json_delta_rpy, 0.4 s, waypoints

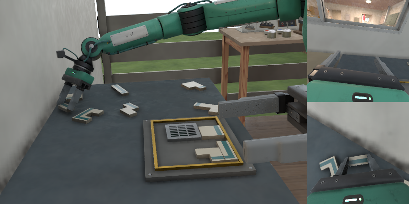R 882 -203 27, 43 45 -79, 72 -69 0, 57. L 461 474 256, 100 4 -7, 4 -100 -7, 110. Base. Camera 539 797 414, 4 -93 -36, -100 -3 -5

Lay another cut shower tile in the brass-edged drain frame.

{"right": {"position": {"x": -46.2, "y": 19.8, "z": 36.6}, "rotation": {"roll": -0.2, "pitch": 0.0, "yaw": 5.8}, "grip": 0.42}, "left": {"position": {"x": -0.4, "y": -0.3, "z": 0.0}, "rotation": {"roll": 0.0, "pitch": -0.1, "yaw": 0.0}}, "base": {"forward": 0.0, "left": 0.2, "turn_left": 0.0}}
